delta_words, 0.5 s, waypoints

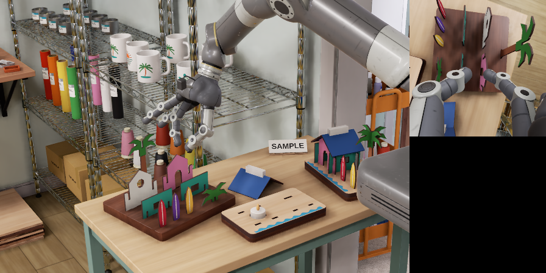R -78 675 1620, -38 88 -28, -71 -8 70, 19, tips 0 -22 176, 30 124 157, 0 20 178, -30 124 157. Camera 837, -1 38 93, 100 4 0

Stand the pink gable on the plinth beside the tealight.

R left 20 down 47 away 17 tipnear 3 cw 4 tipleft 5t500500500i500500500m500500499r500500500
